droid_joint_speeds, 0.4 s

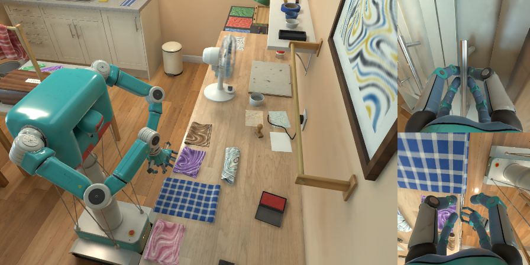R joints 60 22 -43 95 59 -107 -72, 462 -64 1008, 9 10 -99, -76 65 -1, 36, tips 0 -25 123, 25 0 123, 0 24 123, -25 0 123. L joints 53 30 -106 92 -18 -79 -10, 485 163 794, 91 3 -42, 27 71 64, 14, tips 0 13 124, 14 0 124, 0 -14 124, -14 0 124. Torso joints 522. Base. Camera 828 -824 2011, -17 71 -69, 97 23 -1

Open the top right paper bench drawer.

[0.00, 0.00, 0.00, 0.00, 0.00, 0.00, 0.00, 0.72, 0.000, 0.000, 0.000, 0.000, 0.000, 0.000, 0.000, 0.000, 0.000, 0.000, 0.000, 0.000, 0.00, 0.00, 0.00, 0.00, 0.00, 0.00, 0.00, 0.96, 0.000, 0.003, -0.001, -0.003, 0.000, 0.000, 0.000, 0.012, -0.002, 0.016, 0.000, 0.000, 0.000, 0.000, 0.000, 0.000]
